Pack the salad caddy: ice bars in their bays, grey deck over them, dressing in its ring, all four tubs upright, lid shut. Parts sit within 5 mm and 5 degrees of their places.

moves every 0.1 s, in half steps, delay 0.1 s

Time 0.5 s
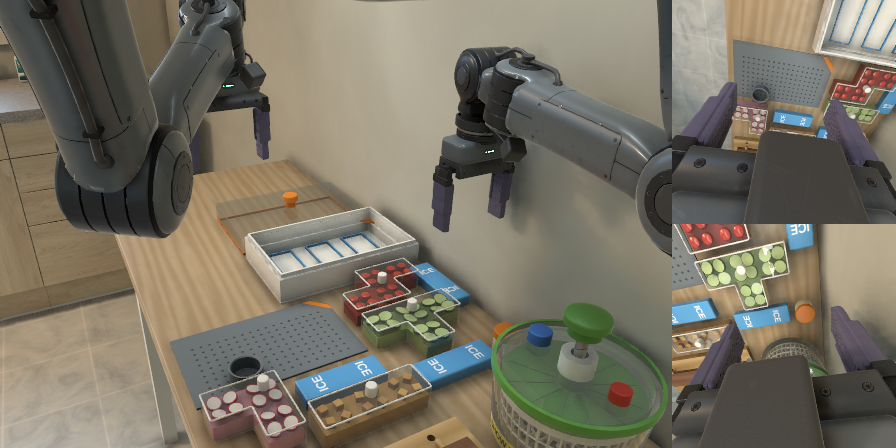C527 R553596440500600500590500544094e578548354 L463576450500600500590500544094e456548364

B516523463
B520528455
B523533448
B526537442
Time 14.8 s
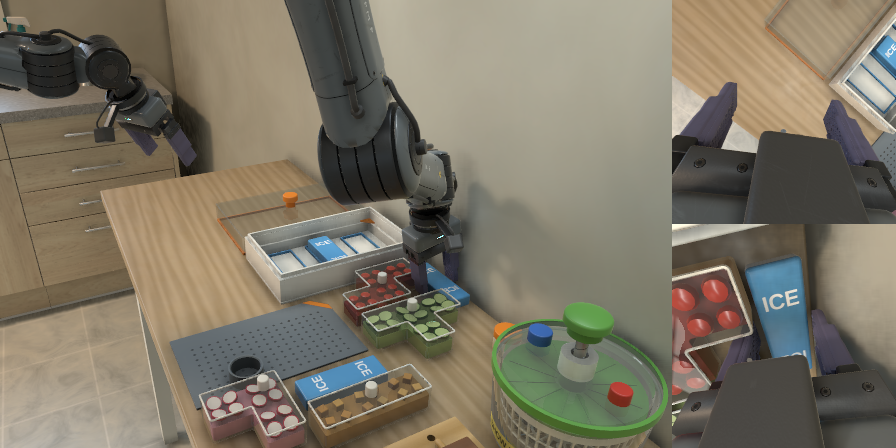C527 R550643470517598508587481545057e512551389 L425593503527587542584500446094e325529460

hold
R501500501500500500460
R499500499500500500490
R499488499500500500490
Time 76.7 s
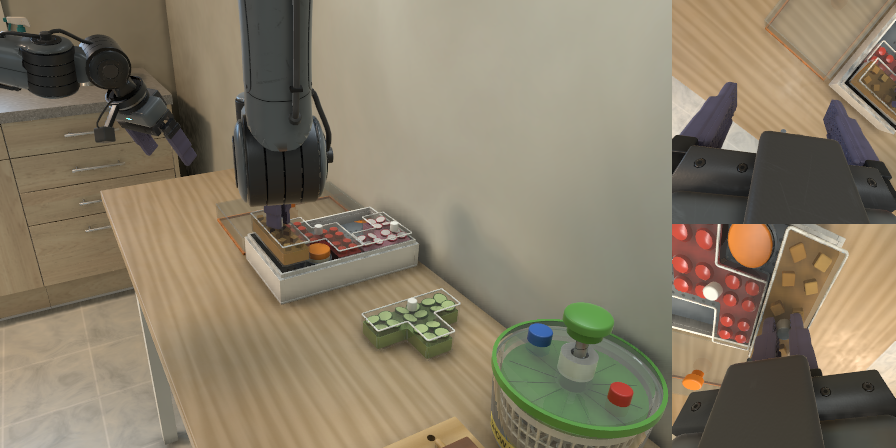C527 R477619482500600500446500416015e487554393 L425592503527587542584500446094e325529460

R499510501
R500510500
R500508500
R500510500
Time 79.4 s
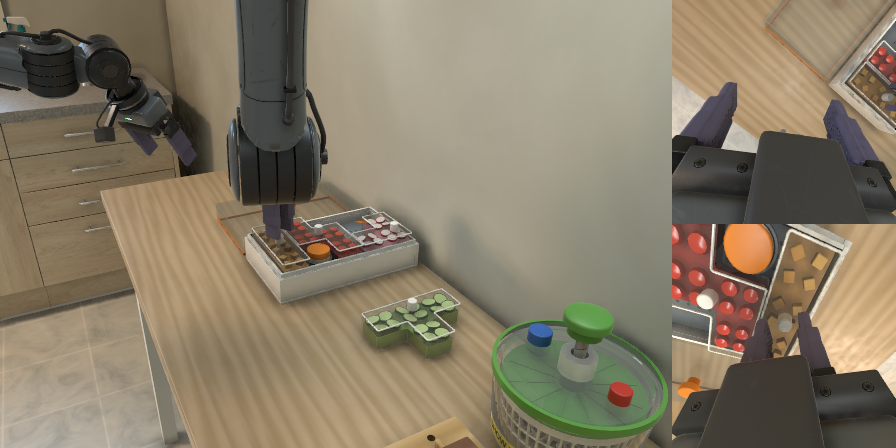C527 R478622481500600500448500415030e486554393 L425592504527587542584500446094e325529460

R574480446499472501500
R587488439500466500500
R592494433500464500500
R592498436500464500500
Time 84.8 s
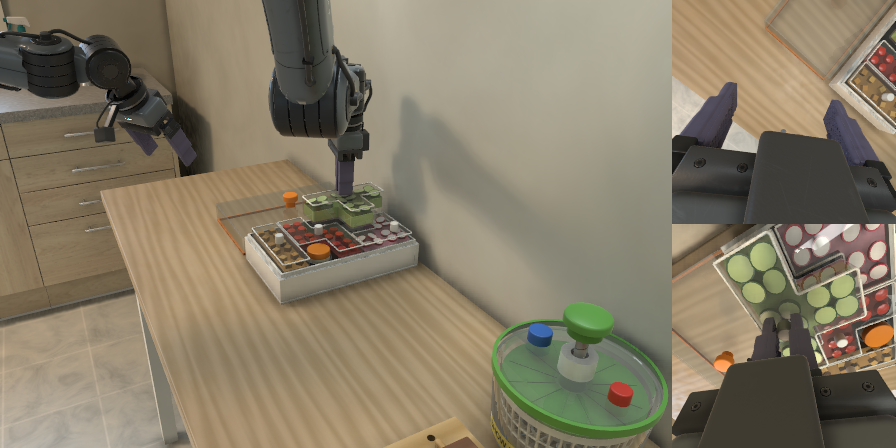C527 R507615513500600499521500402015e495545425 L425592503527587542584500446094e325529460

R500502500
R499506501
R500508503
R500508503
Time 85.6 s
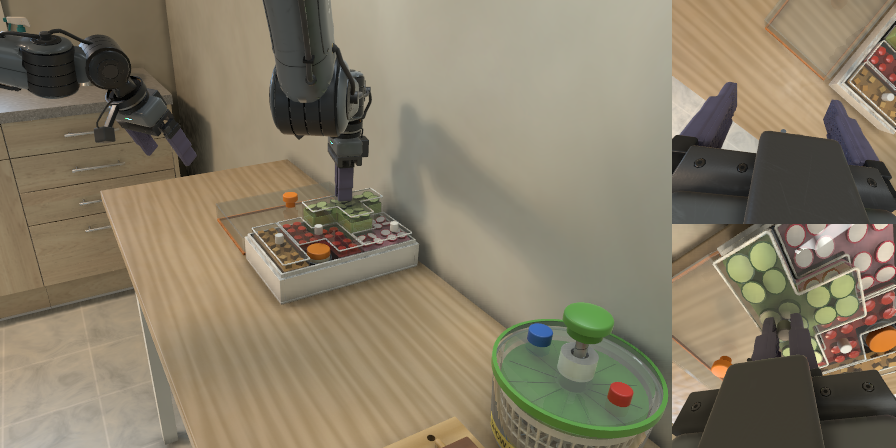C527 R507619513499600499521499402015e495545426 L425592503527587542584500446094e325529460

R500508500
R500508500
R500510500
R501510501
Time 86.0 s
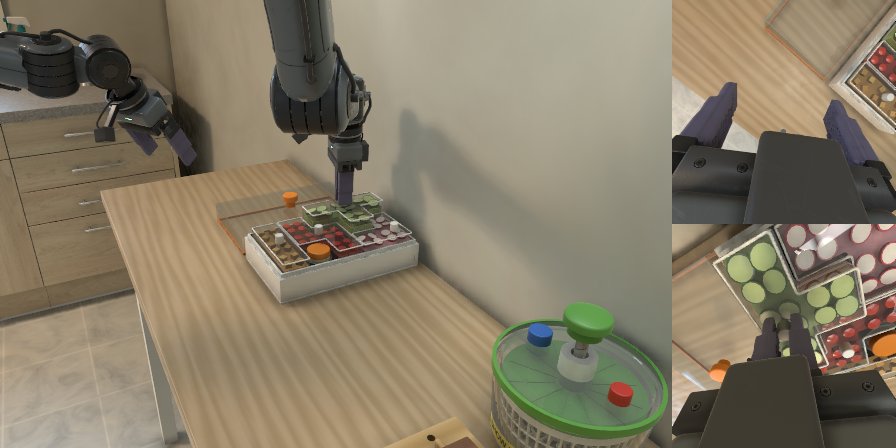C527 R507622513499600499521499402015e495545426 L425592503527587542584500446094e325529460

R499508501
R499508501
R500510500
R500510500
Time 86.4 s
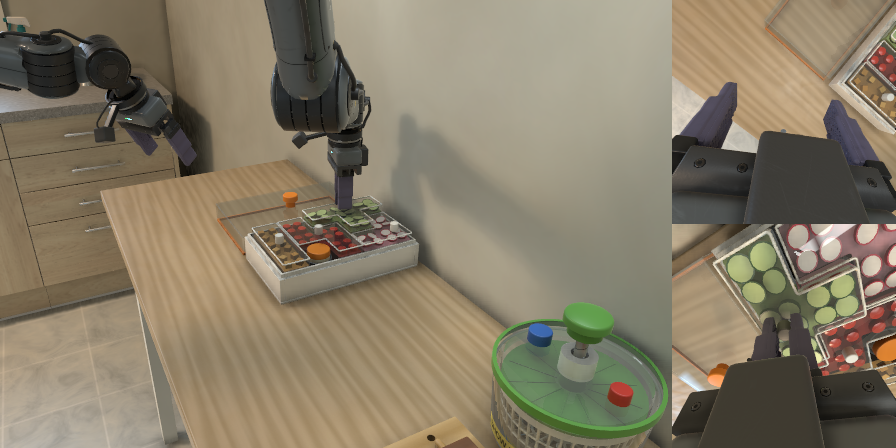C527 R507624513499600499521499402015e495544427 L425592503527587542584500446094e325529460

R500508500
R500508500
R500510500
R500510500
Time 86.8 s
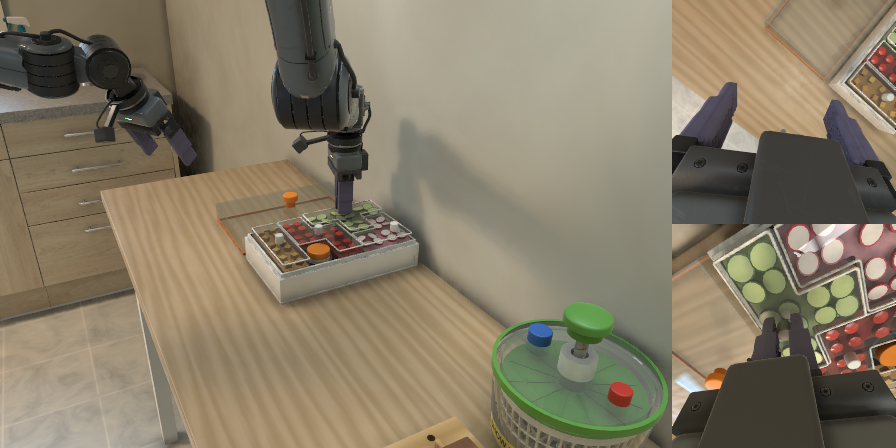C527 R507626513499600499521499402015e496544428 L425592503527587542584500446094e325529460

R500506500
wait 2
R500502500500502500521 L500500500500500500460
L500500500500500500460
L500500500500500500460
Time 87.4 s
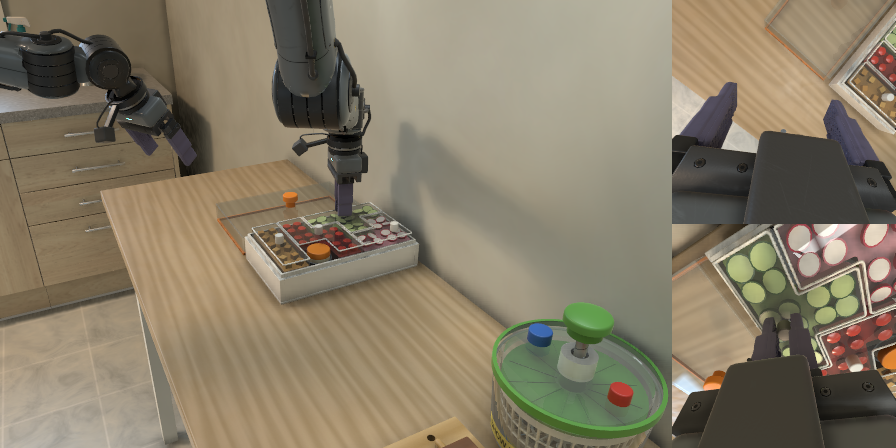C527 R507627513499600499521500402015e496544428 L425592503527587542584500446094e325529460

hold
L500500500500500500460
L500500500500500500472
hold
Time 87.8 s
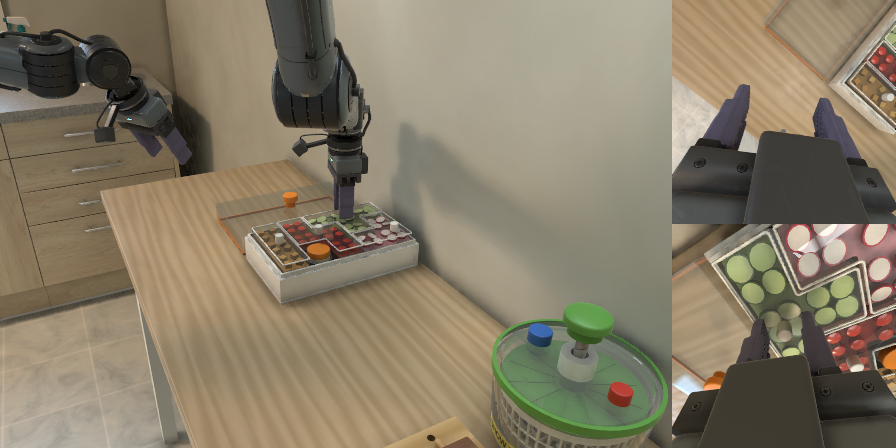C527 R507627513499600499521499402036e496544428 L425593503527587542584500446062e325529460

hold
R500488500 L507508507
R500464500 L520524519499502501500
R504438493 L540536533494508503500e546542478
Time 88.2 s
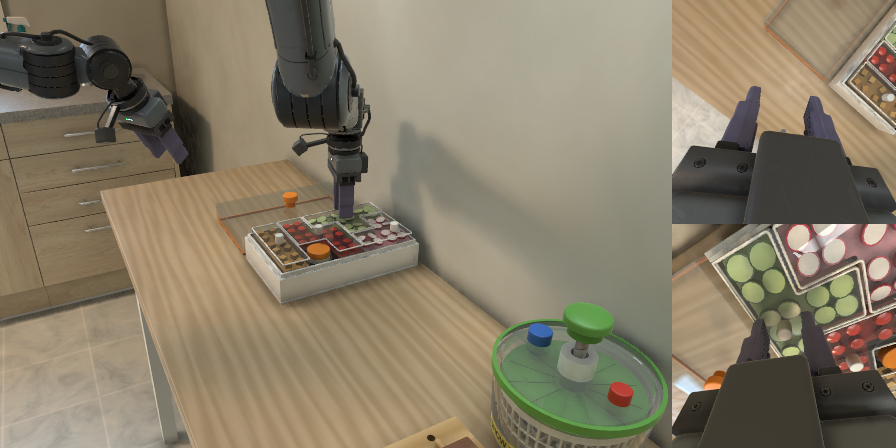C527 R507625513499600499520500402036e495544427 L426594505527587542584500446048e327531460

R504418479 L559546546492512506500e580566463
R505408460 L572550552489516509500
R509410433 L582546556485522513500
R511418411 L587540559479526516500
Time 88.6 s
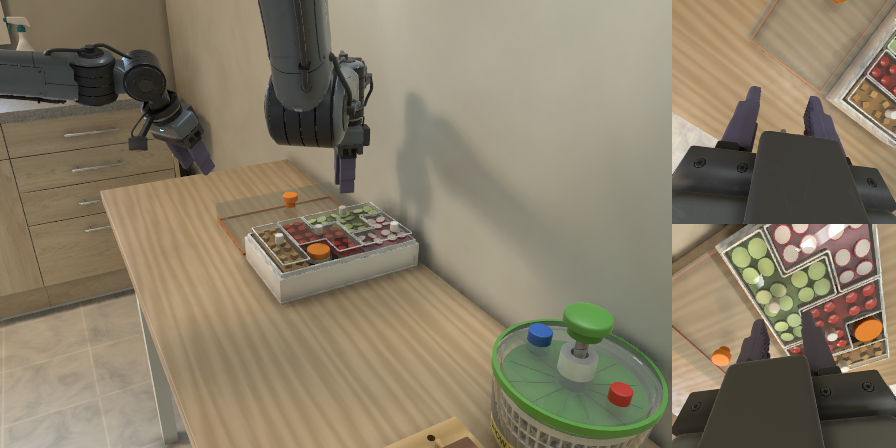C527 R508606507499600500520500402036e493550415 L439604515526591533578501438048e351548454

R515434392e471526411 L592536558478528520500
R515450384500500500500e463520406 L594532555479530522500
R515464378 L592528555481530523500
R515476372 L587532551482528524500
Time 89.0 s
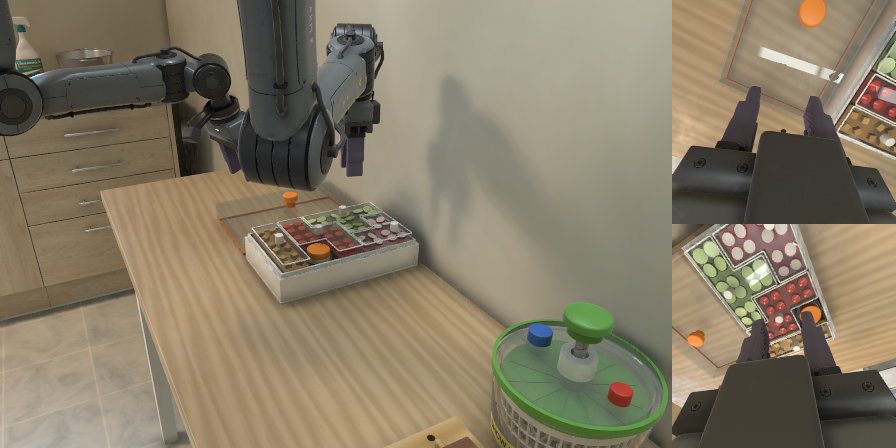C527 R510594486500600501520501402036e488554400 L457612527518597515565500424048e381554461

R516486371 L582542548485526522500
R516494374 L564548540488522519500
R513504380 L536546523493514513500
R511514397 L513538512497506506500
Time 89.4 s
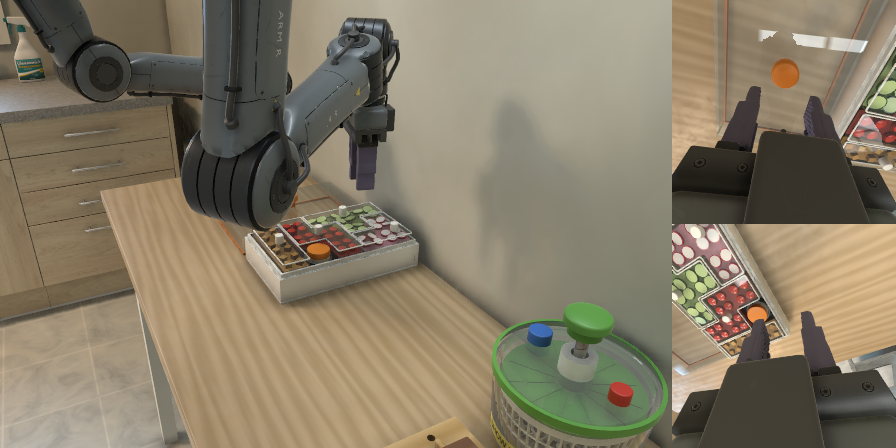C527 R514590455500600501520501402036e475552372 L477621538502600500547500412048e409544487

R506522428 L500524503
R505522460
R503512483
hold
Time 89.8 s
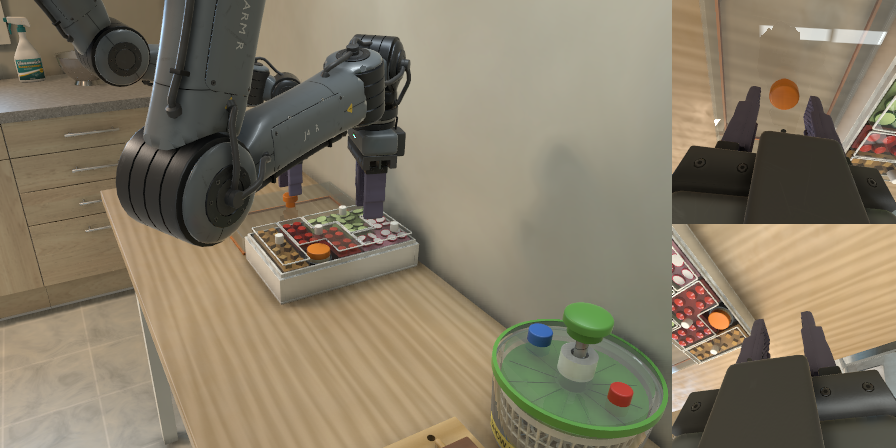C527 R515593442499600501520501402036e470549365 L477625539500600499546499411048e410542489

hold
L499512499
L500522497
L501528499501498501500
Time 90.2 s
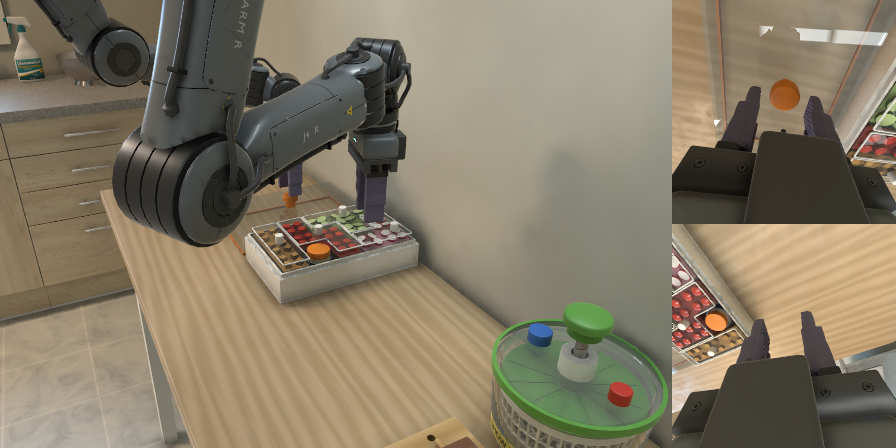C527 R515594441500600500520500402036e470549364 L477627539500600500546500411048e410542489

L501530501
L500526500
L499520499
L500512500
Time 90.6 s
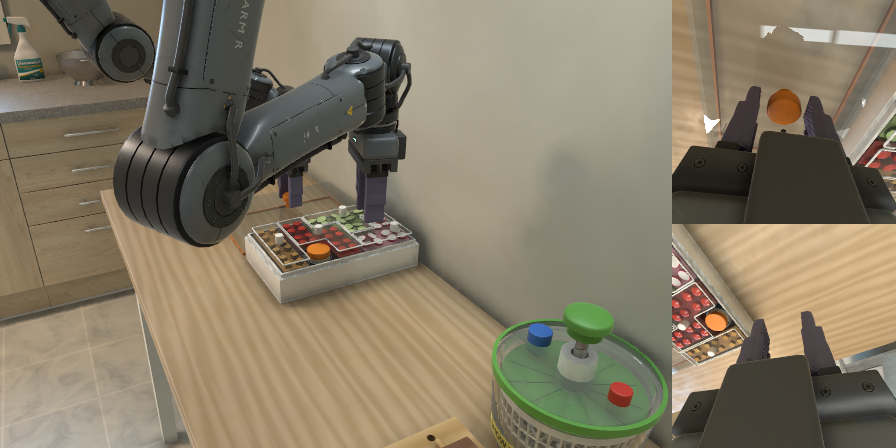C527 R515594441500600500520500402036e470549364 L477633539500600500547500412048e413540491

L501506501
L500502500
hold
hold
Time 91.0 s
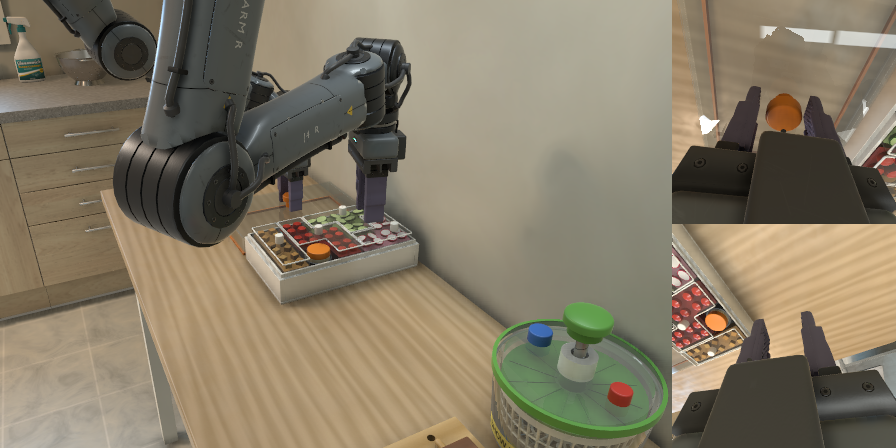C527 R515594441500600500520500402036e470549364 L477635539500600500547500412048e413540491

hold
L500500500500500500460
L500500500500500500460
L500500500500500500460
hold
L500500500500500500460
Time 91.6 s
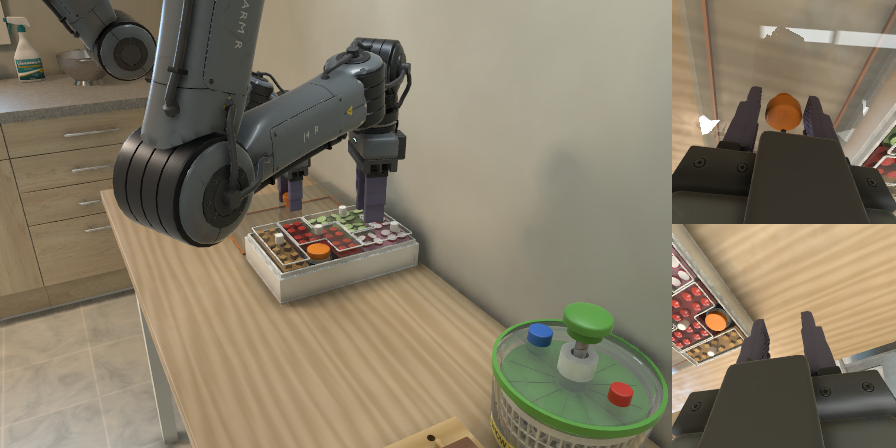C527 R515594441500600500520500402036e470549364 L477635539500600500547500412034e413540491

L500500500500500500466
hold
hold
Le502490518
Le503482528
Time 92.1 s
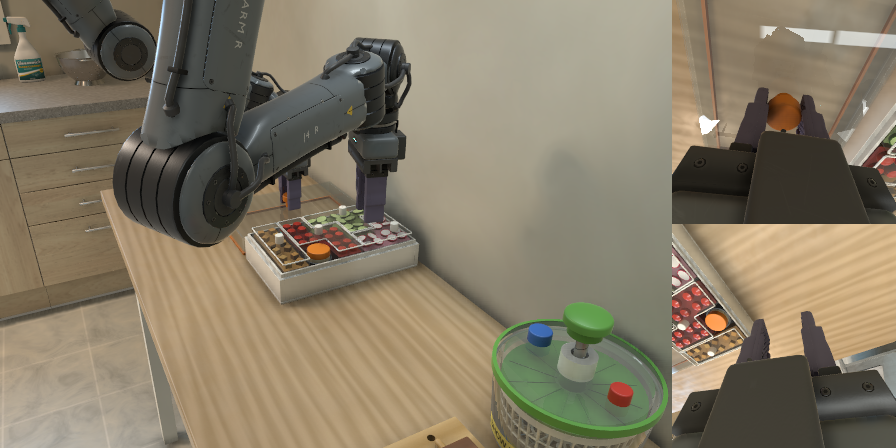C527 R515594441500600500520500402036e470549364 L477635539500600500547500412033e413540491

L500496500e502486524
L500476500e490498510
L501450501
L501424501
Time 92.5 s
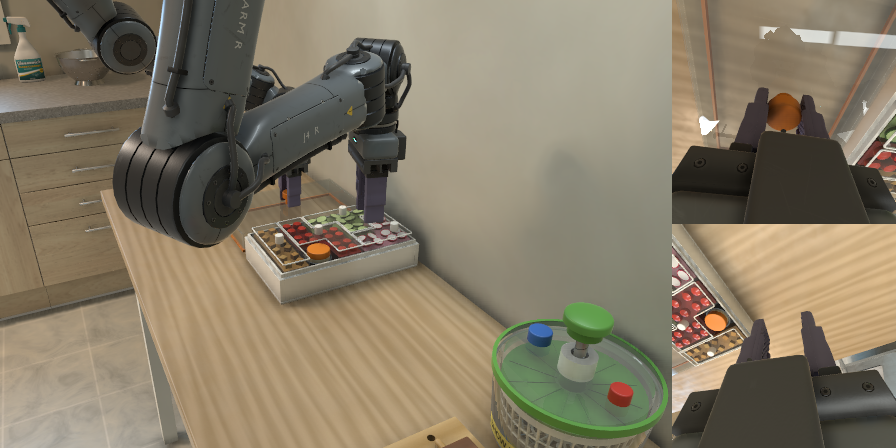C527 R515594441500600500520500402036e470549364 L477631539500600500547500412033e413538496

L501408499
L504416493
L511436480
L529454447
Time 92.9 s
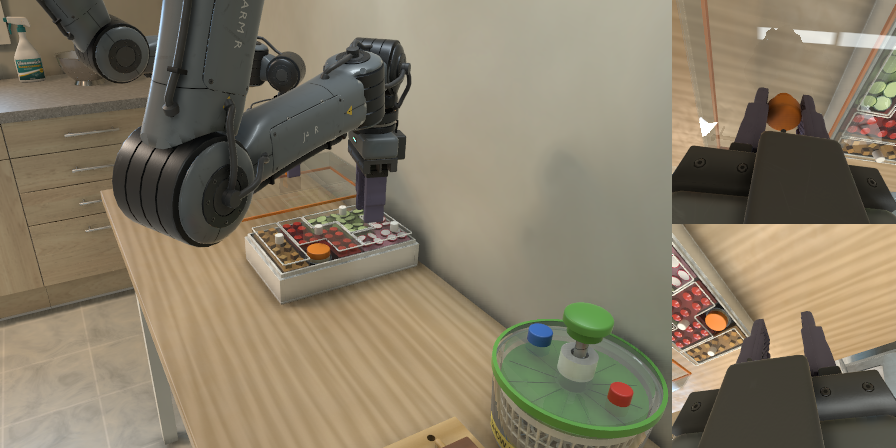C527 R515594441499600500520500402036e470549364 L478612536500600500547500412033e411542489

L544468417
L553482399
L557490394
L559496393499502499500
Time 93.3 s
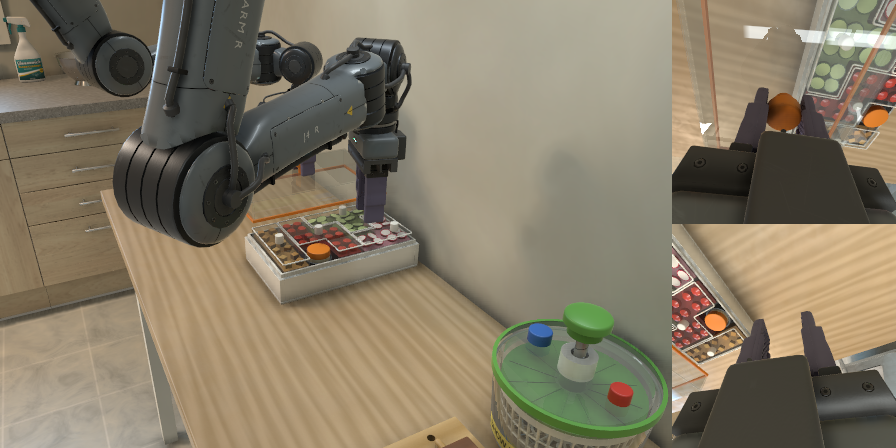C527 R515594441500600500520500402036e470549364 L489607516500600501547501412033e415545477

L556504396
L546516411
L536522434e514494500
L519528466e507494510
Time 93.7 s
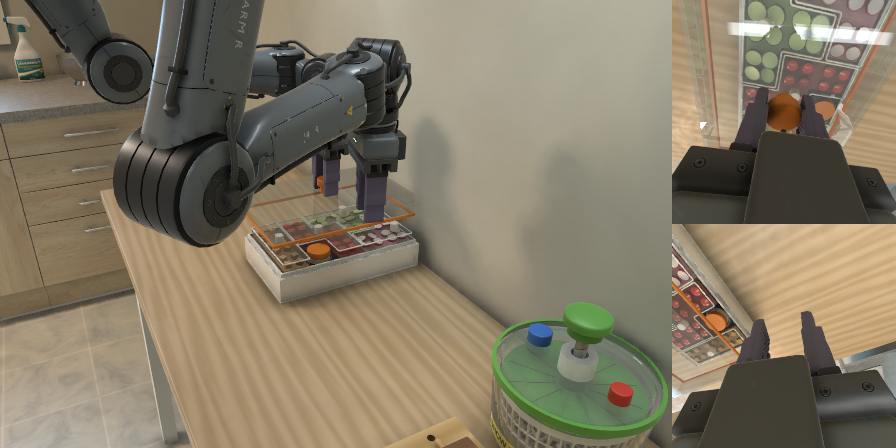C527 R515594441500600500520500402036e470549364 L499610497500600500546500411033e418546472

L505530491
R500502500 L497520500
hold
L501498501
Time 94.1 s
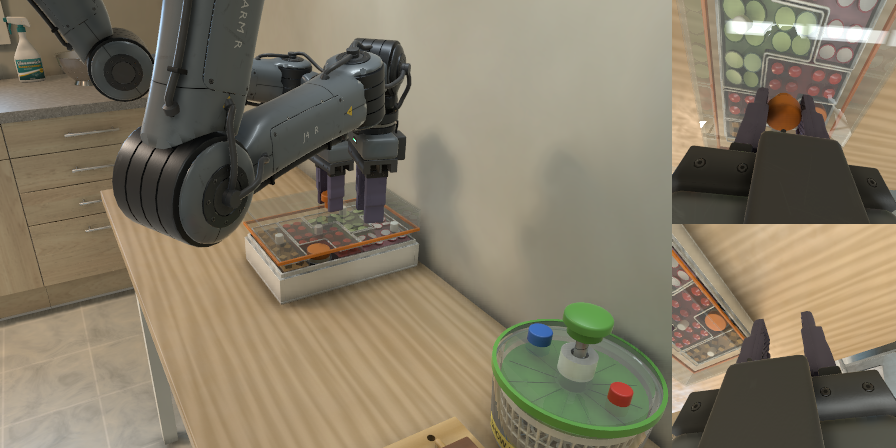C527 R515594441500600500520500402036e470549364 L500615494500600500546500411033e419545474

hold
hold
hold
L503506500
L503512500500498503500
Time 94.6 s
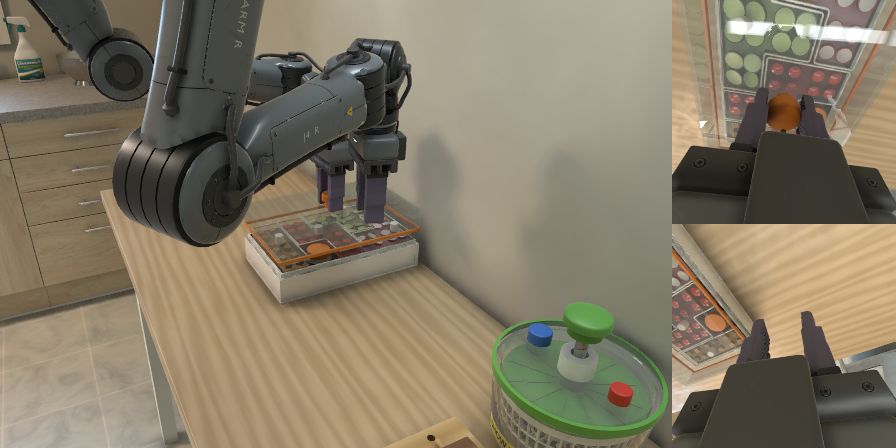C527 R515594441500600500520500402036e470549364 L500615495500600500546500411033e419545475

L501514501
L501514499
L499514499
L500512500
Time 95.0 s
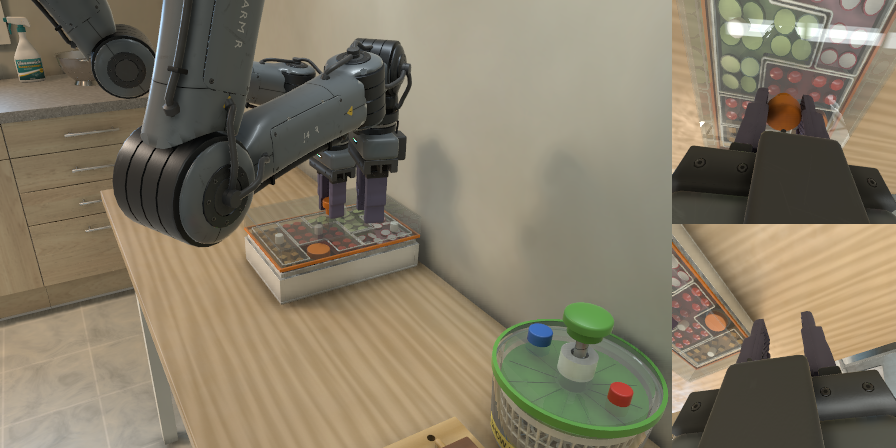C527 R515594441500600500520500402036e470549364 L501619494499600500547500412033e420544476

L501510501
L500510500
L500510500
L500514500
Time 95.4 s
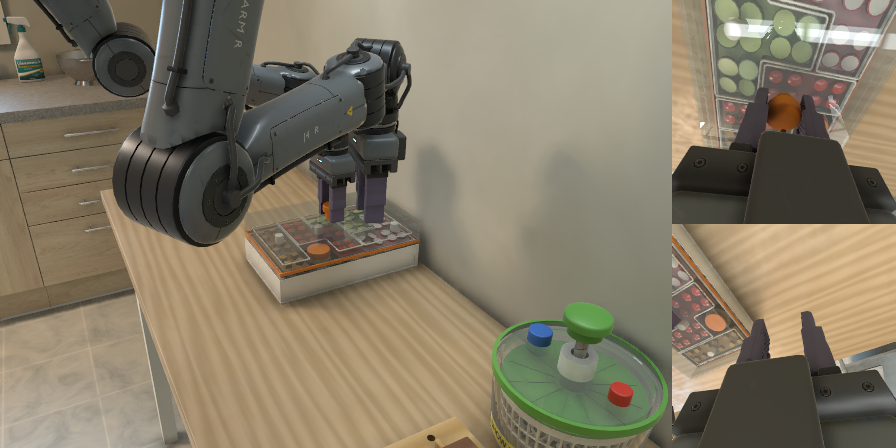C527 R515594441500600500520500402036e470549364 L501621495499600500547500412033e420543477

L500516500
L500522500
hold
hold
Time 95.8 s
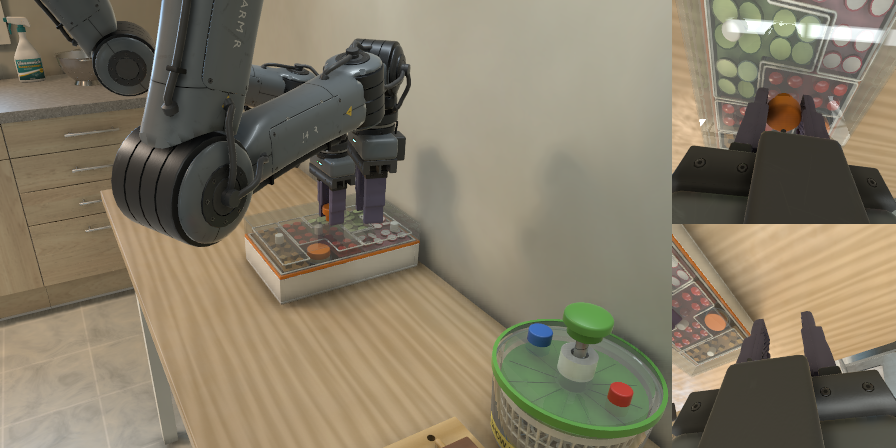C527 R515594441499600500520500402036e470549364 L501622494499600500547500412033e420543477

L500508500
L500502500
L500500500
hold
hold
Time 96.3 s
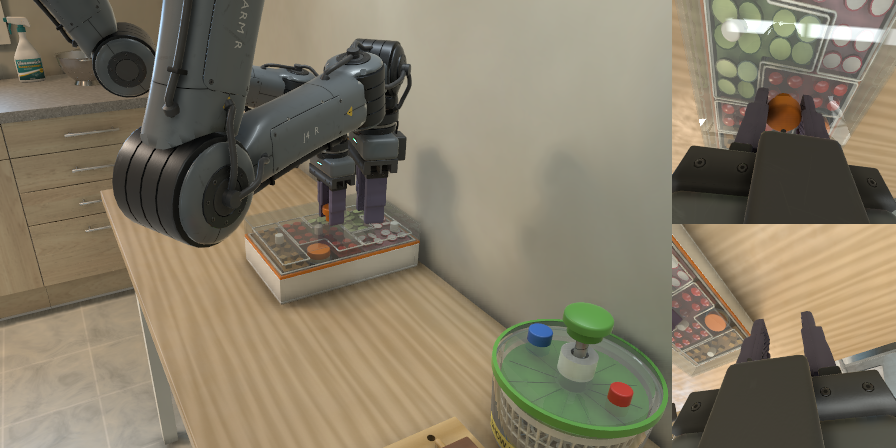C527 R516594441500600500520500402036e470549364 L501622494499600500547500412033e420543477

L501502501500500500525
hold
hold
hold
hold
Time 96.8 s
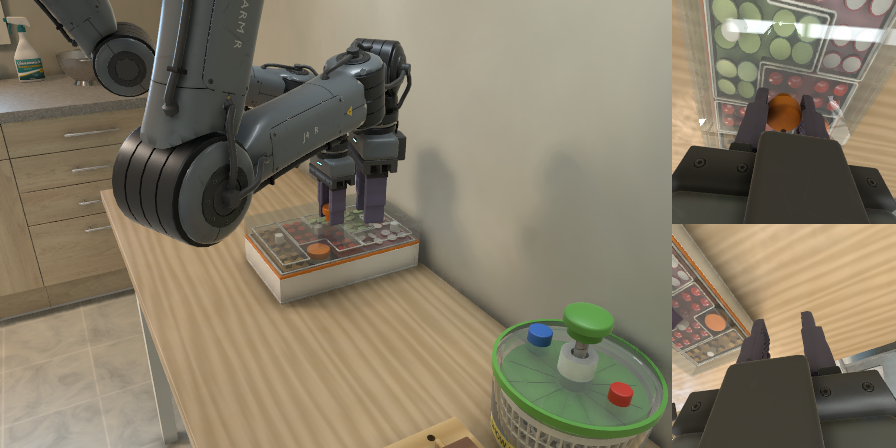C527 R515594441500600500520500402036e470549364 L501622495499600500547500412041e420543477

hold
hold
hold
Le502498507
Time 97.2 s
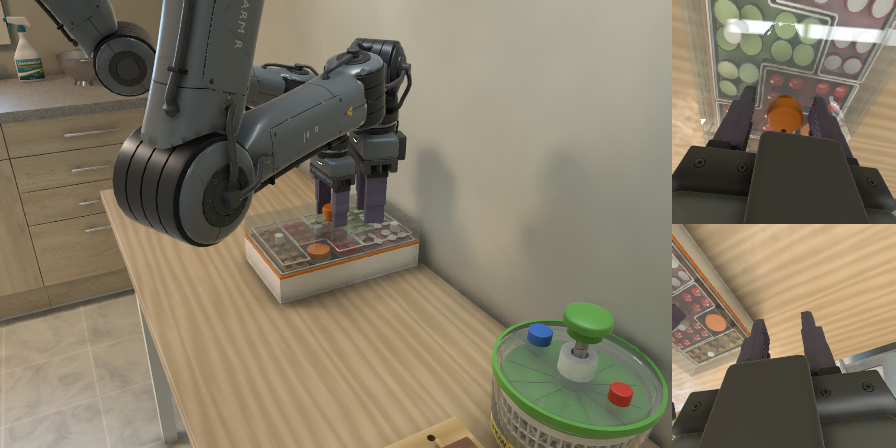C527 R516594441500600500520500402036e470549364 L501622495499600500547500412058e420543477

L501502496e507490521
L500502497e513482529
Le516476535
Le518474536
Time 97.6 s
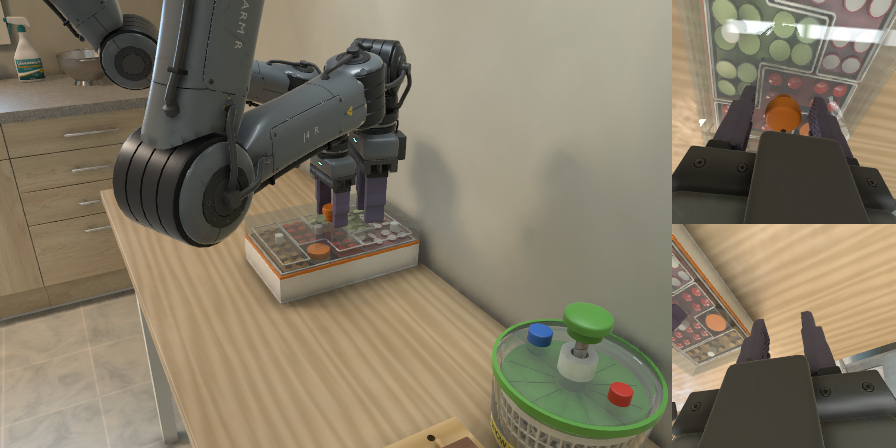C527 R516594441500600500520500402036e470549364 L501622495499600500547500412058e423540483

Le518474534
Le518472534
Le519472532
Le519470529
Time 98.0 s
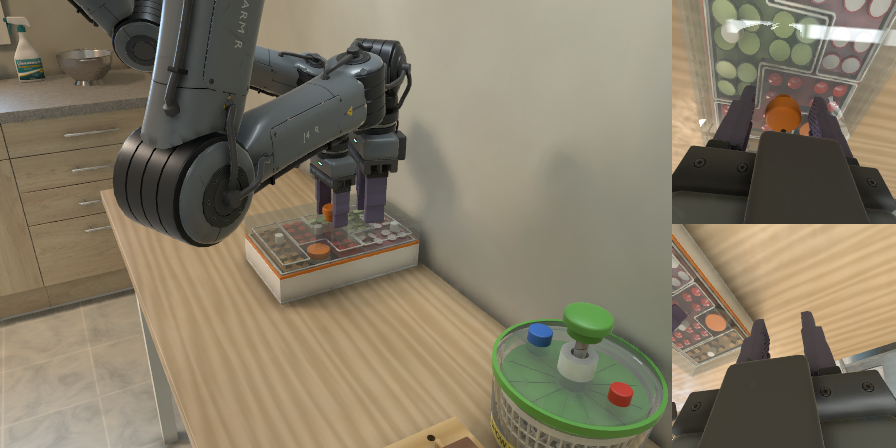C527 R516594441500600500520500402036e470549364 L501622495499600500547500411058e427534490

Le519470527
Le517470525
L499502499500500500500e519470524
Le519468521
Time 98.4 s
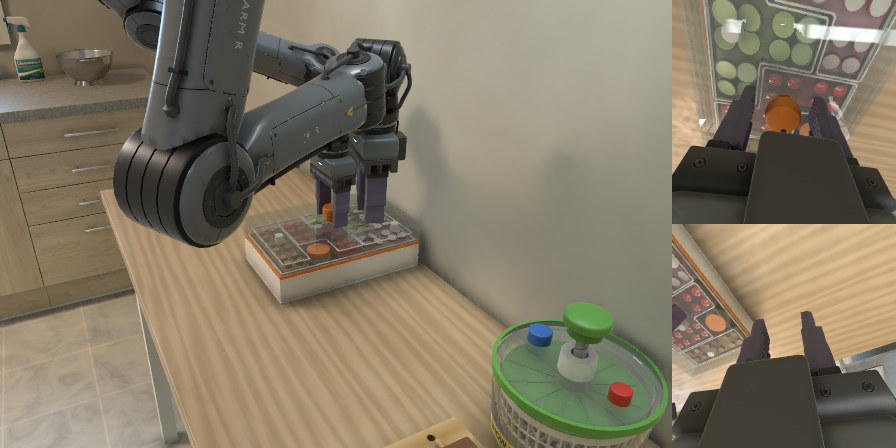C527 R516594441500600500520500402036e470549364 L501622495499600500547500412058e430529495

Le520468517
Le520468517
Le520470514
Le520470511
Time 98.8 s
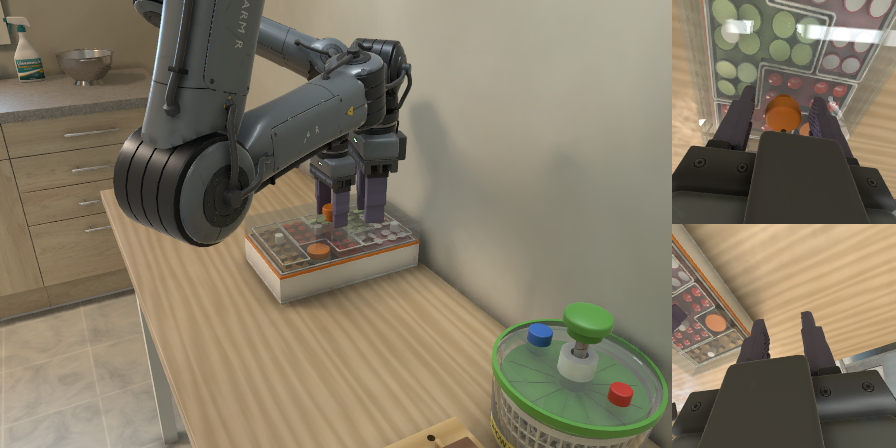C527 R516594441500600500520500402036e470549364 L501622495499600500547500412058e435520500

Le521468509
L500488500e513470515
L500466500e500474523
L493434496e487466543
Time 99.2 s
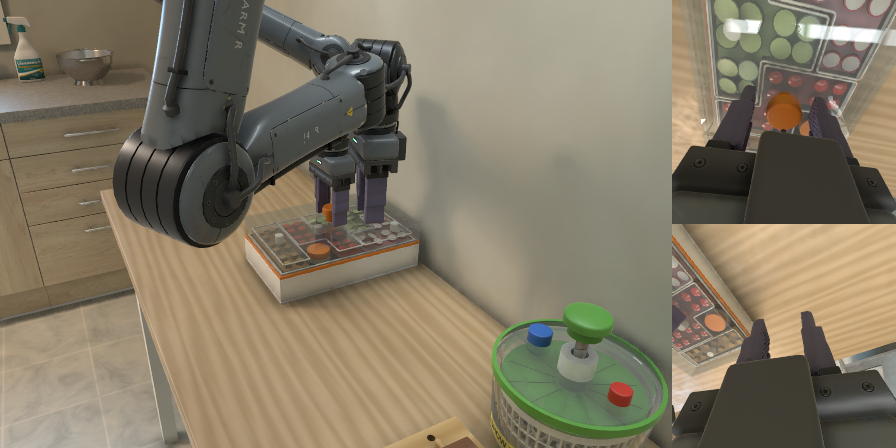C527 R515594441500600500520500402036e470549364 L500619494499600500547500412058e437514504

L479406491e471458559
L457400487e460452564
L442412480e460440564
L439434477e471438553
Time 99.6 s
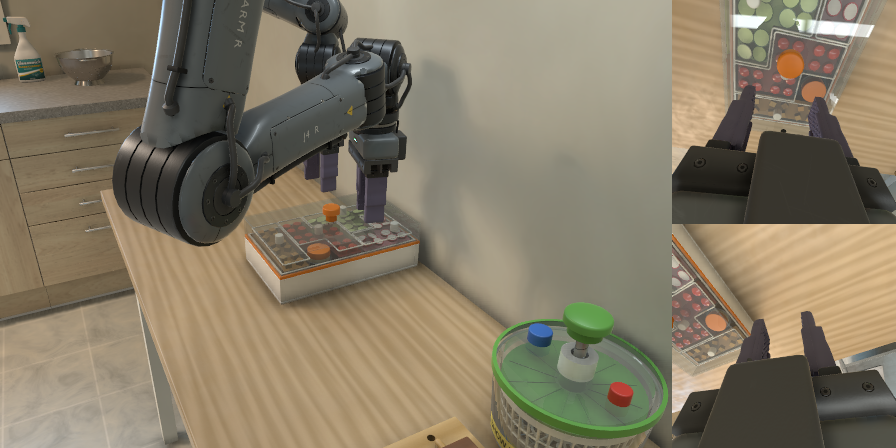C527 R516594441499600500520500402036e470549364 L492598491500600500547500412058e430503518

L449456481e479450536
L469476486e489468520
L487492493
hold
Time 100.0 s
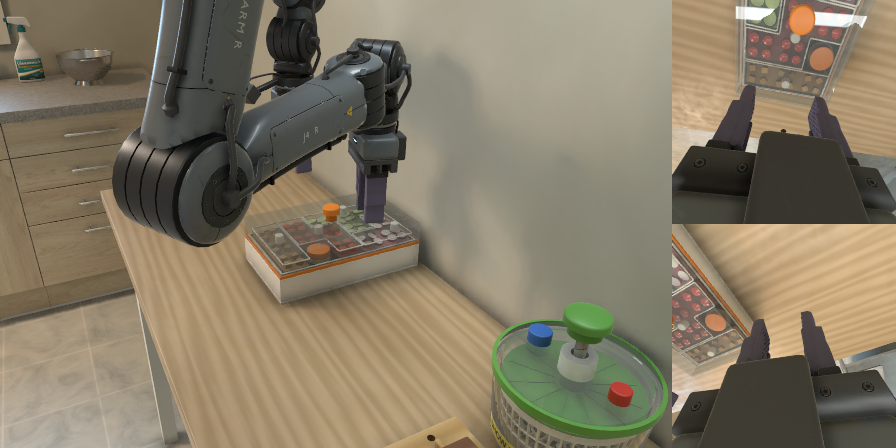C527 R516594441499600500520500402036e470549364 L484592489499600500547500412058e426495523

hold
hold
hold
hold
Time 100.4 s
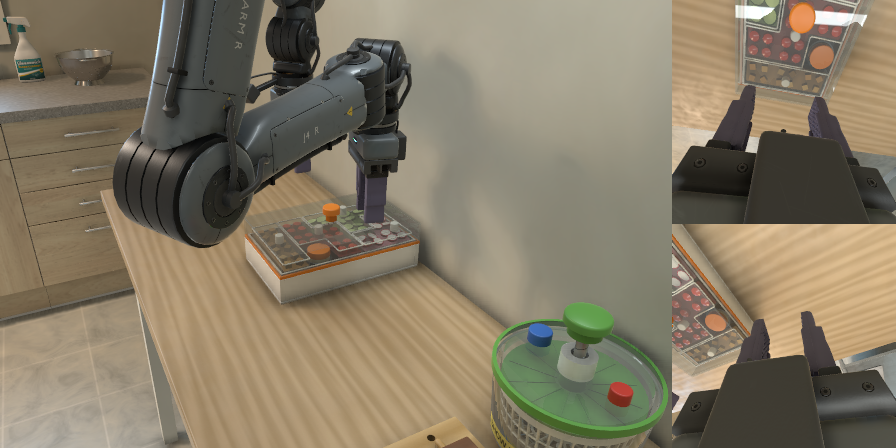C527 R516594441500600500520500402036e470549364 L484592489499600500547500412058e427495523

hold
hold
hold
hold
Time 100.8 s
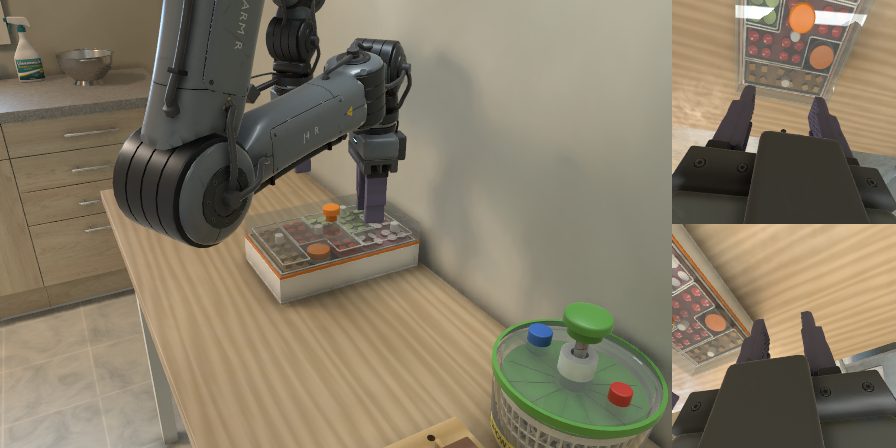C527 R516594441500600500520500402036e470549364 L484592489499600500547500412058e427495523

done
